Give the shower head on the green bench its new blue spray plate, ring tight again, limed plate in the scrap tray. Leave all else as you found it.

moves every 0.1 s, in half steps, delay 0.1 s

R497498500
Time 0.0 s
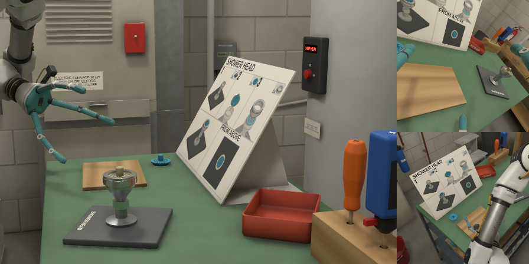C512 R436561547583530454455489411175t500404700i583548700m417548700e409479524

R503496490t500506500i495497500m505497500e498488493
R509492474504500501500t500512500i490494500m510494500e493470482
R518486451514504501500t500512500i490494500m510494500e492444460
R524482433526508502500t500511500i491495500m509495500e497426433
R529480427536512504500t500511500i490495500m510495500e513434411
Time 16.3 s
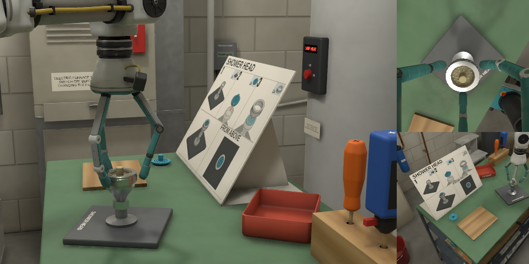C512 R467567470500600500400500510066t500461700i534520700m466520699e411498400

R497496500500640500500e499494502
R497498500500640500500t500505500i495497500m504497500
R496498502500640500500
R496498502500614500500t500506500i495497500m504497500e499494502
R499498502500570500500t500506500i495497500m504498500
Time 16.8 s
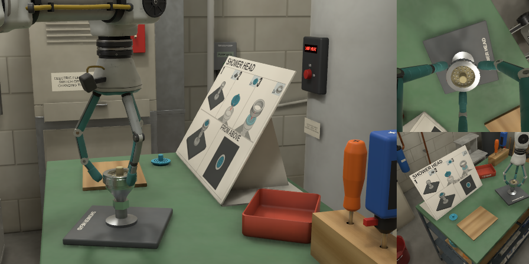C512 R467567470500600500458500591057t500465700i530517700m470517700e411497400

R499496502500530500500t500501500i499500500m504498500
Rt500507498i490495497m508495498
Rt500515496i480490494m517489495
Rt500521494i472485491m524485492
R496496502500476500500
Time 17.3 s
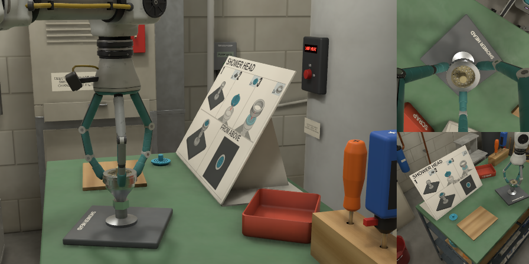C512 R467567470500600500478500598053t500467699i529516700m472517699e411496401

R496496502500434500500
R496496502500396500500m524486492
R498496503500376500500i475484492m525487492e503508500
R498496503500370500500
R498494503498368499500
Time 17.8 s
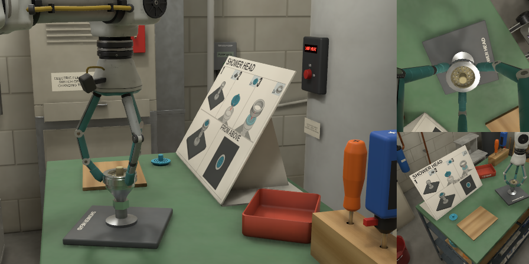C512 R467567470500600500427500569052t500468699i528517699m471516699e411498400

R496496502498368499500
R496496502500368500500e501508498
R496496502500368500500
R496496502500368500500
R496496502501368498500
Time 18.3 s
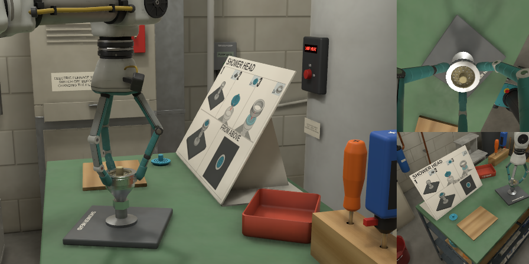C512 R467567470500600500403500477052t500468699i528517699m472516699e412499400

R497496500500368500500e500506497
R497496500500368500500
R497494500500368500500
R497496500501368498500
R497496500501368498500e500508497
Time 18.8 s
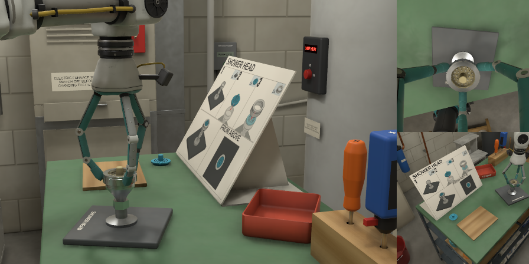C512 R467567470499600500465500406052t500468699i528517699m472516699e412501400

R497496500501368498500
R497496500500368500500
R497496500500368500500
R499496502500368500500e501508498
R499496502500368500500i475484492m526488493
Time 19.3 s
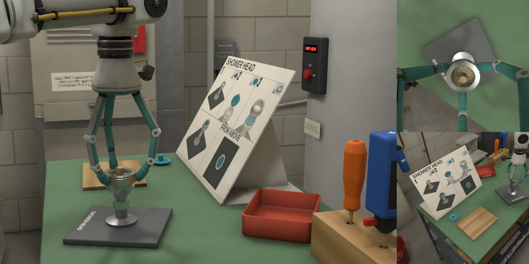C512 R467567470500600500559500419052t500468699i528517699m471516699e412503400

R497496500500368500500
R499496502500368500500
R499496502500368500500e500508497
R499496502500392500500
R499496502500434500500
